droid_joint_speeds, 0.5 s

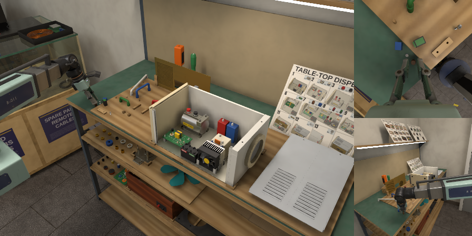R joints -24 82 61 64 -19 -75 71, 634 187 39, 25 -23 -94, -68 -73 0, 20. Torso joints 701. Base. Camera -33 -926 829, 61 52 -60, 63 -77 -2

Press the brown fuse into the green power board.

[0.00, -0.02, 0.001, 0.001, 0.00, 0.02, 0.01, 0.79, 0.000, 0.000, 0.000, 0.000]
